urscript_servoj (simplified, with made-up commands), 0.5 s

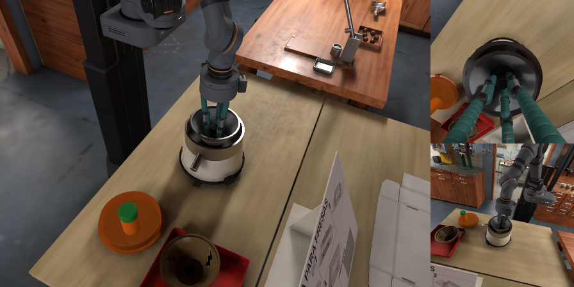R joints 30 5 32 109 -12 45 -47, 490 -285 154, 0 -1 -100, -2 100 -1, 28. Torso joints 807. Camera 738 -919 835, -24 63 -74, 90 42 7
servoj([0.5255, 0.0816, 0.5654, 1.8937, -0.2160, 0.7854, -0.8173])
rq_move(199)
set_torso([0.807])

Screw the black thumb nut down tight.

servoj([0.3731, 0.3014, 0.5778, 1.8741, -0.2165, 0.7900, 0.1722])
rq_move(255)
